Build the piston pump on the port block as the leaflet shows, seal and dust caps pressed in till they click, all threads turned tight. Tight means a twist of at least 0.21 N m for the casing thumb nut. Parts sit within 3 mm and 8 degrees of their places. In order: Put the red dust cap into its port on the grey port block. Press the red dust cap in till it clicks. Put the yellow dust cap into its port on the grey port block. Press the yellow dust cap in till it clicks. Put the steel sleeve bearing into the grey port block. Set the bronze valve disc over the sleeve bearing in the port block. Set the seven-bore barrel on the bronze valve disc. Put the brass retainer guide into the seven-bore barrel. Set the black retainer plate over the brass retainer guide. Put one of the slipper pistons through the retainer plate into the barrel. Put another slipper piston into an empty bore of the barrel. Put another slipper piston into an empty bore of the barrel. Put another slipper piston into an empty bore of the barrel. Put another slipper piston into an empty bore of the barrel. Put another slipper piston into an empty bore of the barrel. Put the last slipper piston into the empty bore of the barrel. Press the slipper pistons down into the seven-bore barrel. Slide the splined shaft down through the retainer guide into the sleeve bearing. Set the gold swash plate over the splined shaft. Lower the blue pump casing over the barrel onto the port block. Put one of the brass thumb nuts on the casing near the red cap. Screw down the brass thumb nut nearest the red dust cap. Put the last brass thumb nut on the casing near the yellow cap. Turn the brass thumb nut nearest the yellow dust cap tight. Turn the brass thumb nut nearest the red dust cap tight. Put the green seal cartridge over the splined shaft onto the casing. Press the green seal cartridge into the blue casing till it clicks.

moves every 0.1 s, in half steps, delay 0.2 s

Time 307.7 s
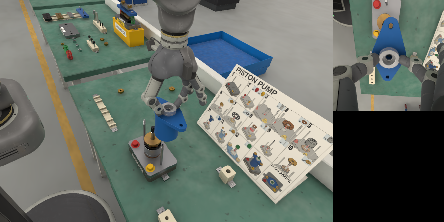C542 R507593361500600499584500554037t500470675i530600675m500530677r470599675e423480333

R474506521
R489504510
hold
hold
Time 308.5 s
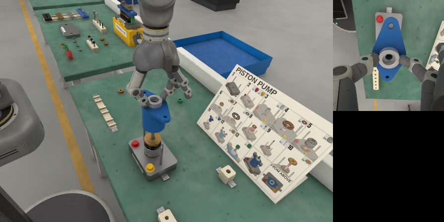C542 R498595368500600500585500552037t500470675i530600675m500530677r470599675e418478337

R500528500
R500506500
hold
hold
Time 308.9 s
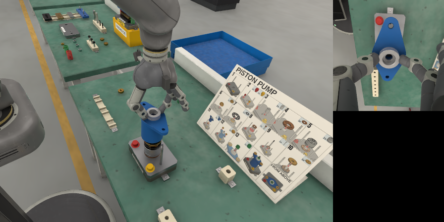C542 R498606367499600500585500552037t500470675i530600675m500530677r470599675e425481333

R498514499501500498500
R498532499503500499500
R497538501503500499500
R500538500i500499500m500457480
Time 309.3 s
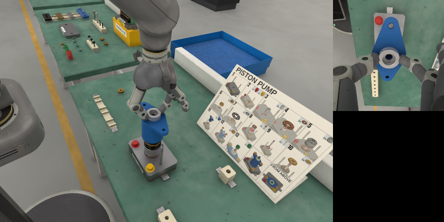C542 R498607368500600501585499552037t500470675i530600675m500530677r470599675e425481333

R497538501
R500538500
R500538500i500497501
R498538499
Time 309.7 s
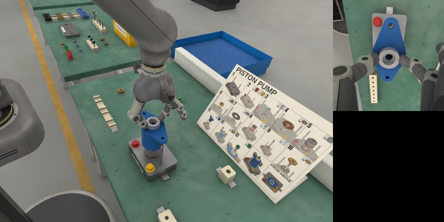C542 R498617367500600502585499552037t500470675i530598675m500530677r470599675e431484330

R498536499
R500532500
R500518500
R500504500
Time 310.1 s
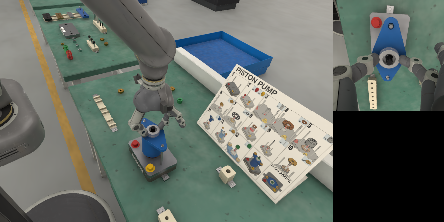C542 R498626367500600502585499552037t500470675i530596676m500530677r470599675e438487329

hold
hold
R500500500t500522493i500499500m500466487
Rt500507498m500488497
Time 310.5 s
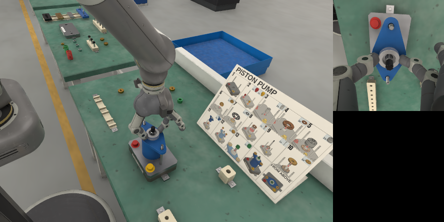C542 R498629367500600502585499552037t500470675i530596676m500530677r470599675e440488329

Rt500499500i500501500m500501500
Rt500498500i500501500m500502500
Rt500497500m500502500
Rt500496500m500503500
Rt500493500i500514492m500505500r500512492
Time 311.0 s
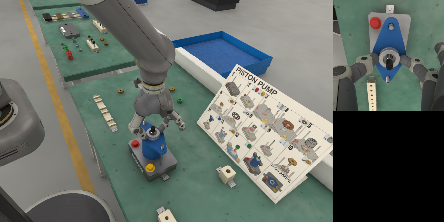C542 R498629367500600502585499552042t500468675i530596676m500533677r470599675e440488329

Ri500517490r500515491
Rt500496501i500516490m500502501r500516490
Rt500498501i500515490r500514490
Ri500511492r500507494
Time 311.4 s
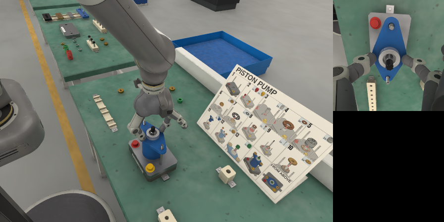C542 R498629367500600502585499552052t500462675i530609669m500538677r470612667e440488329

Rt500499500i500509493r500505496
Rr500505496
Ri500504496
R500498500r500504496
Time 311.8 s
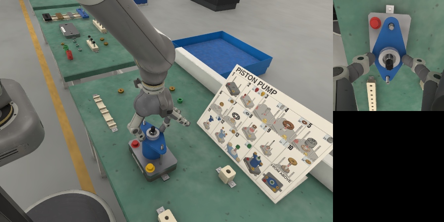C542 R498629367501600502585499552054t500461676i530621660m500538678r470619662e440488329

R499482502
R496468509i500504496r500502498
R483470537500494500500e482488510
R472484565500488500500
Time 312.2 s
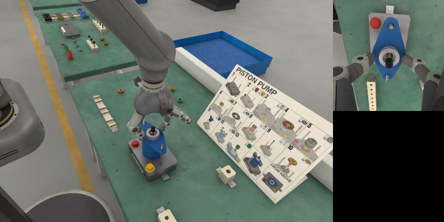C542 R498626368501600502585499552054t500460676i530621660m500538678r470624658e439487330

R466494583500484500500
R459498593500480500500
R458502594500476500500
R458504594500474500500
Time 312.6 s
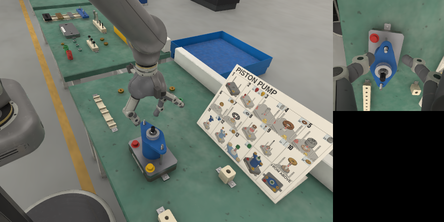C542 R492623383501600502580498560054t500460676i530622660m500538678r470625657e436485334

R461506594500472500500e527512532
R460508595500470500500e532516535
R461510594500470500500e533520541
R460512595500470500500
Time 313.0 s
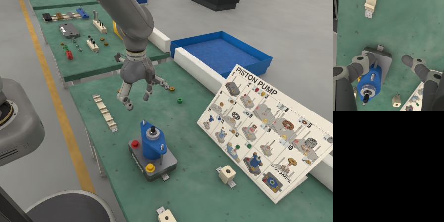C542 R482624403500600501566499575054t500460676i530622660m500538678r470625657e440487342

R459514593500470500500
R459516593500470500500
R459520593500472500500
R462522592500472500500
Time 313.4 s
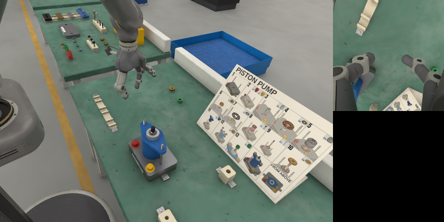C542 R473627424500600500547500588054t500460676i530622660m500538678r470625657e447491353

R462526592500476500500e530540564
R461530589501478498500e526542567
R463536588501482498500
R465542584502484501500
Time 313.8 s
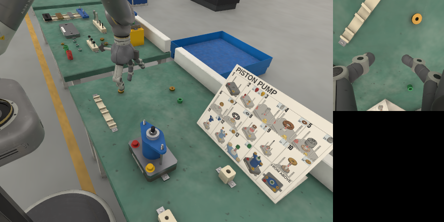C542 R464632444500600499528501596054t500460676i530622660m500538678r470625657e454499367

R467554577502490501500
R472562565
R480560542
R491552521
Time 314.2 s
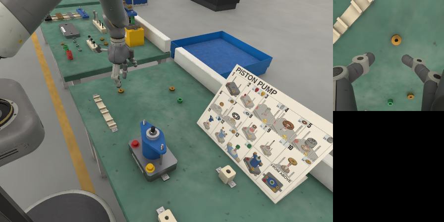C542 R457643462500600499519501598054t500460676i530622660m500538678r470625657e458510384

R498530506
hold
hold
hold
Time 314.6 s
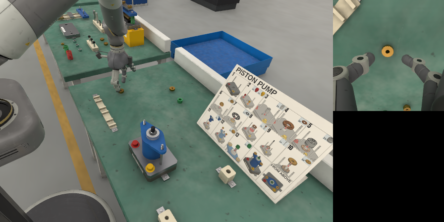C542 R455652467500600499519501598054t500460676i530622660m500538678r470625657e459518393

R501510498t500504500i500503497m500495500
R499522497t500505500m500494500e509514504
R498530499
R500530500m500496499
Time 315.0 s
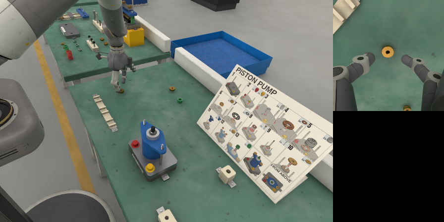C542 R455654466500600500519500598051t500462676i530621660m500535678r470625657e459518393

R500526500t500509498i500501499m500486496r500495504
R500518500t500502500i500503497m500499500r500500501
R498508499m500503501
Ri500503497
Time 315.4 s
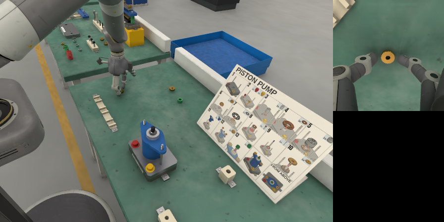C542 R455660466500600500519500598035t500468675i530620661m500525676r470623659e460522395

hold
Rr500501499
Rt500504500i500506494m500496500
Rm500495500
Rt500505500m500495500
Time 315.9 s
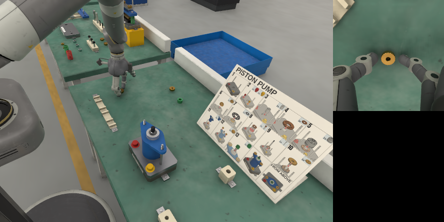C542 R455660466500600500519500598041t500467676i530618663m500531678r470624657e460522396

Rt500504500m500495500
Rt500504500m500495500
Rt500504500m500495500
Rt500501500m500499500
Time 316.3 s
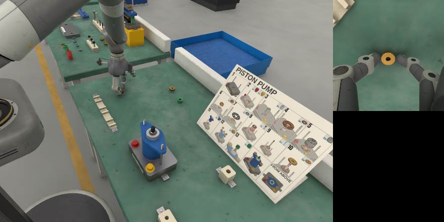C542 R454660466500600500519500598029t500472676i530619662m500525678r470625657e460522396

Rt500503499i500505496m500495498r500499502
Rt500506498i500501499m500489496r500495505
Rt500509497i500497503m500485495r500493506
R501498498500498500500i500493506r500493506
R504488491500496500500t500510497i500493505r500492506
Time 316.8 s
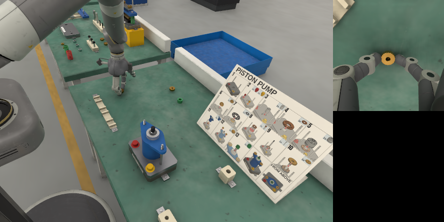C542 R454660466500600500519500598025t500474676i530619662m500522678r470622659e460522396

R509474479500494500500i500493505r500492506
R520462454500484500500i500496503r500492506
R531454430500474500500t500509497m500486495r500492505
R535452416500464500500i500501499r500492505e510454414
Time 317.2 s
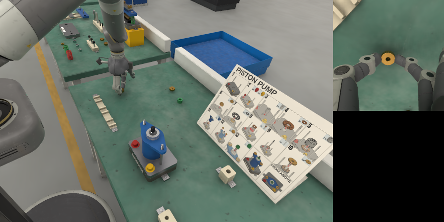C542 R456657463500600500515500599024t500474675i530608670m500522678r470613667e460520393

R535452413500458500500e507458407
R536452411500454500500r500494503
R536452411497450501500i500497502
R537452412497446501500i500495503r500496502
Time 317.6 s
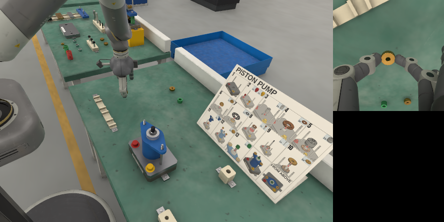C542 R464646445501600501486499599024t500474675i530608670m500522678r470604672e462510375

R537454412497444501500i500496502r500495502
R537456410497444501500e484474406
R537456410497444501500i500498501r500496502
R539456411499446502500i500496502r500497501
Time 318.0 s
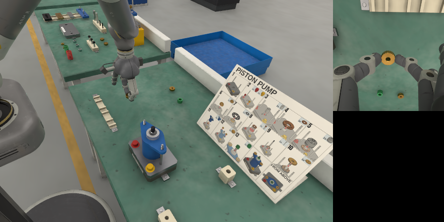C542 R472636425501600500447500585024t500474675i530603673m500522678r470598675e459501355

R539458411499448502500
R538460408497452501500
R540462409498458499500i500497501e463486424
R538468408498466499500
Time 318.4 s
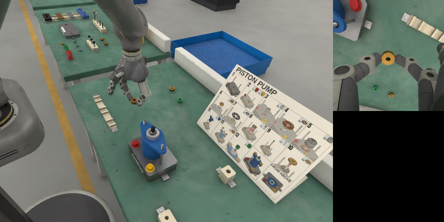C542 R480626405500600501418500557024t500474675i530600674m500522678r470594676e453496335

R537478410497474501500
R529496429499486502500i500497501
R522510455
R512512477498500499500
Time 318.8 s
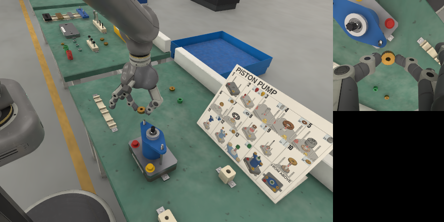C542 R488620385500600500407500536024t500474675i530597675m500522678r470594676e445494319

hold
hold
hold
R500512500
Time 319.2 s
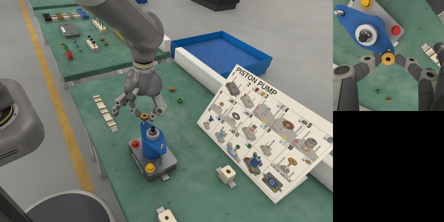C542 R490622381500600500406500535024t500474675i530595676m500522678r470594676e444494316

R497524501
R497526501
R500520500
R500512500
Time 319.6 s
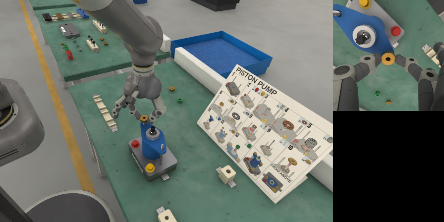C542 R490626381500600500406500535024t500474675i530595676m500522678r470594676e446495317

hold
hold
R500502500500544500500
R500502500500588500500e491486521
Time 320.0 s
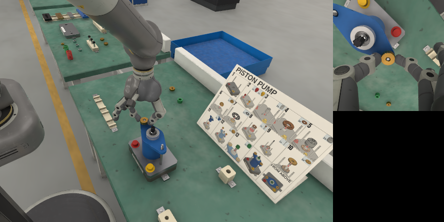C542 R490627381500600500406501535024t500474675i530595676m500522678r470594676e448496317

R499500502500604500500
R500502500500606500500
R502502501500606500500
R500500500501604498500
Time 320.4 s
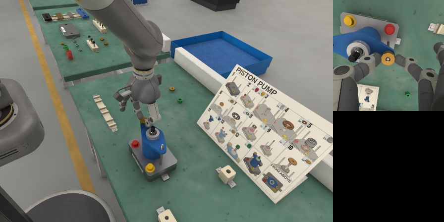C542 R490628381500600500444501583024t500474675i530595676m500522677r470594676e446494321

R500500500501604498500e487486527
R500502500500604500500
R500502500502604501500
R500500500501604498500
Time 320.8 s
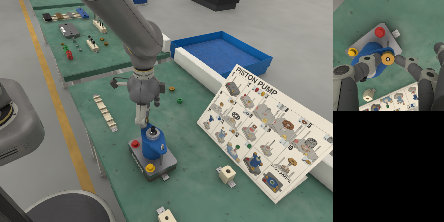C542 R490628381501600499521500598024t500474675i530595676m500522677r470594676e443490328

R500500500500604500500
R500502500500604500500
R500502500501604498500e489494524
R499500502501604498500
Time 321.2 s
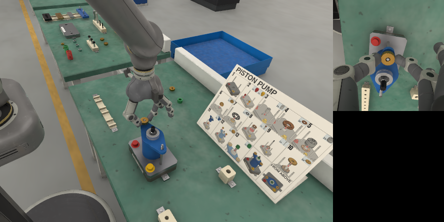C542 R491628381500600499585500553024t500474675i530595676m500521677r470594676e440487336

R500500500500604500500
R500502500500596500500
R501500503501558498500
R501500503501520498500
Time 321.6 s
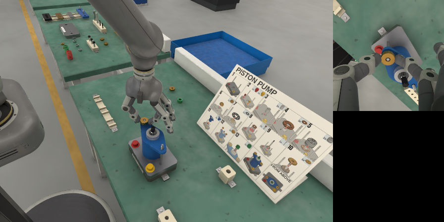C542 R491628381500600499597500477024t500474675i530595676m500522677r470594676e437485342

hold
hold
R502498501t500507498m500490497
R502494501500490500500t500502499m500496499
R501492503500454500500t500499500m500501500
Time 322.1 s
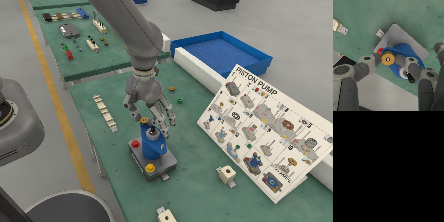C542 R491628381501600500592499460024t500474675i530595676m500522677r470594676e436485344

R501492503500416500500t500498500m500502500e507504474
R500496500499398502500t500498500
R501500498499396502500
R500500500500396500500t500499500i500504498m500502500r500504498
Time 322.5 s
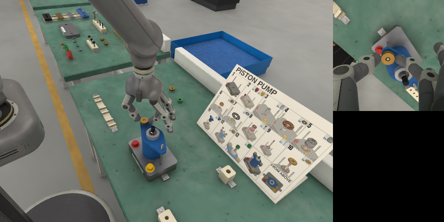C542 R491626381501600500600499492028t500473675i530595676m500524678r470594676e436485341

R499500502500396500500i500507497r500507497
R498500499499396502500t500501500e514512466
R500500500499396502500t500501500i500512493m500501500r500513493
R500500500500396500500t500500501i500516490m500501500r500516490
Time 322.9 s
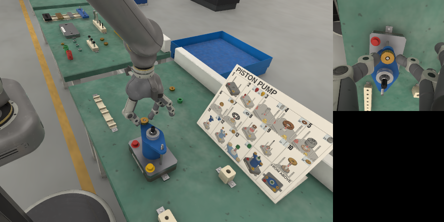C542 R490626381501600500575500566031t500471675i530598675m500525678r470597675e439486335

R499500502500396500500t500499500i500516489r500516489e514514466
R498500499500396500500t500499500i500513491r500513491
R501500498500398500500r500508494
R500500500500396500500i500505496r500505496e517520466
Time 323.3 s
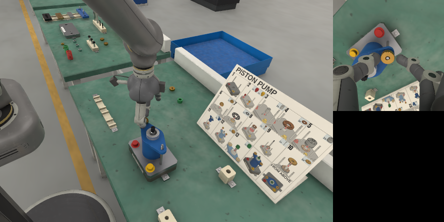C542 R490626381500600500505500600032t500471676i530614665m500526678r470614665e442489328

R497502501497396501500i500502498r500503497
R498506499498396499500i500502498
R500510500500404500500i500504496r500502498e519526470
R500508500500442500500
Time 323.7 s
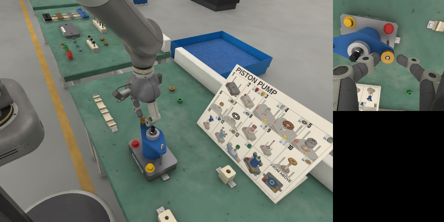C542 R490626381500600500432500573032t500471676i530621660m500526678r470622659e445493321

R500504500500480500500
hold
Ri500505496
Rt500504500i500503497m500496500
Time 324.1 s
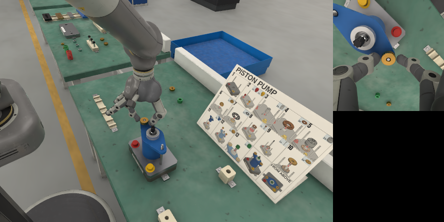C542 R490628381501600500406501535032t500471676i530621660m500526678r470624657e448497316

Rm500495500
Rt500505500i500501499m500495500
Rt500499500m500495500
Rt500502499i500500501m500496498r500500501
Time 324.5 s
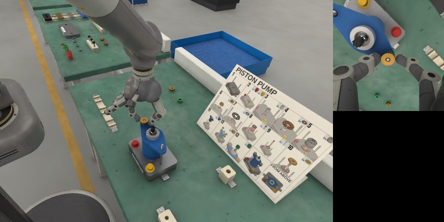C542 R490628381501600500406501535028t500473676i530624658m500524678r470624657e448497316

Rt500506498i500494505m500491497r500496504
Rt500511497i500493506m500486495r500493506
Ri500490508r500493506
R500498500500508500500i500493505m500486495r500492506
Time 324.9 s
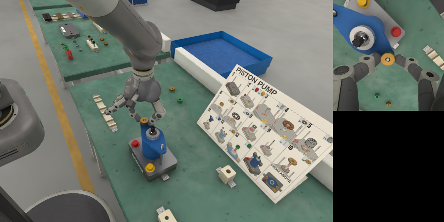C542 R490628381501600500406501535026t500473676i530620661m500522678r470623659e448497317

R500498500500544500500t500510497i500495503r500492506
R500500500500584500500i500498501r500492506
R500500500500602500500i500501499r500492505
R500498500500604500500r500492505e487484527
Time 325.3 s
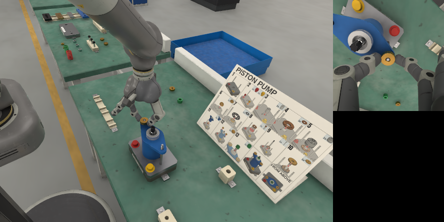C542 R490628381500600500417500556024t500474676i530606672m500522678r470613666e447496318

R500498500500604500500i500504497r500493504
R500500500500604500500r500493504
R500500500501604498500
R500498500501604498500r500495502
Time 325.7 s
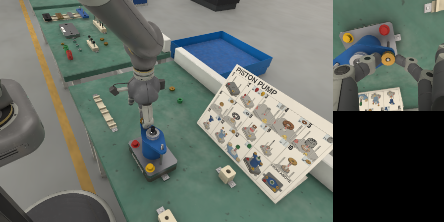C542 R490628381500600500482501598024t500474676i530603674m500522678r470604672e445492325

R500498500500604500500e490488527
R500500500500604500500r500496501
R500500500500604500500r500496502
R499498502501602498500
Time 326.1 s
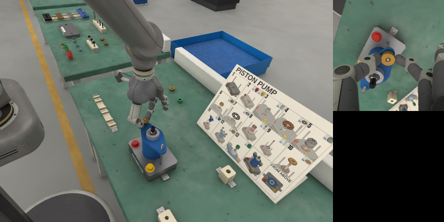C542 R491628381500600499558500582024t500474676i530602674m500522678r470598675e441489332

R500498500501602498500
R500500500502604501500
R500500500500604500500e491494521
R500500500500596500500
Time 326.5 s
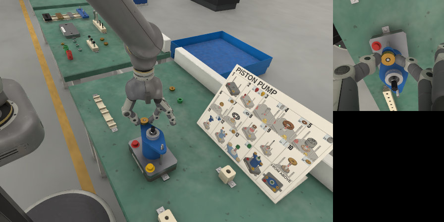C542 R491628381500600500599500516024t500474676i530602674m500522678r470594677e438486339

R499498502501560498500
hold
R502500501
hold
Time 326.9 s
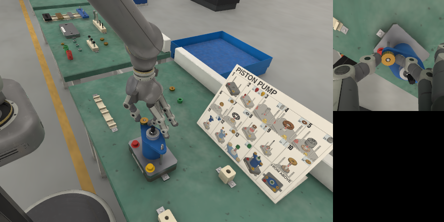C542 R490628381500600500592500460024t500474676i530602674m500522678r470594677e437485343

R502498501t500507498i500505497m500489496
R502496501t500502499i500502499m500496499
R502492501500492500500t500499500i500501500m500501500
R502490501500454500500t500498500m500502500
R500492500500416500500t500497500m500503500
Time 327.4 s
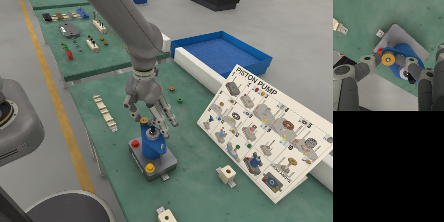C542 R490628381500600500592500460025t500474676i530603674m500522678r470594677e436485343

R500498500499398502500i500498501e511506472
R500500500499396502500i500504498m500503500r500507497
R500500500500396500500t500500499i500514491r500517491
R497500501500396500500t500501500i500517488r500521487e512510470
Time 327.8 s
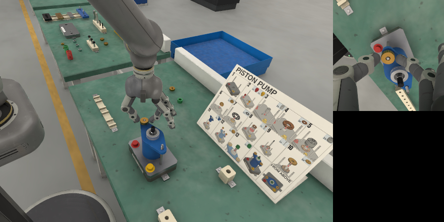C542 R490626381500600500599500513031t500471676i530602674m500525678r470594677e437485340

R497500501500396500500t500501500i500514490r500520486
R500500500500396500500t500500501i500509493r500514490
R500500500498398499500i500507494r500509493e516514468
R499500502497396501500r500505496
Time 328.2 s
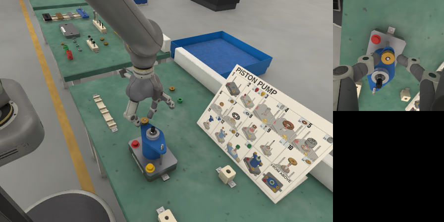C542 R490626381500600500560500580033t500471676i530617663m500527678r470615665e440487333

R500500500499396502500
R500502500500398500500
R498500499500398500500i500501499
R498500499500396500500e516522465
